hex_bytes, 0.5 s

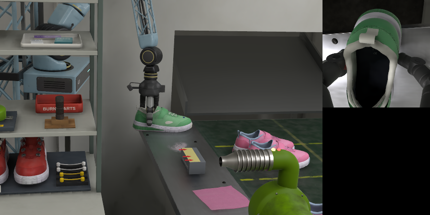R -21 756 2271, 0 99 -12, -4 12 99, 70, tips 0 -50 176, 30 106 170, 0 43 177, -30 106 171. Base. Camera 802, 1 30 96, 100 -4 0

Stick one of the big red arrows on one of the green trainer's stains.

80080481C800800800A2E8008008008007F4801800800800800800800800800800
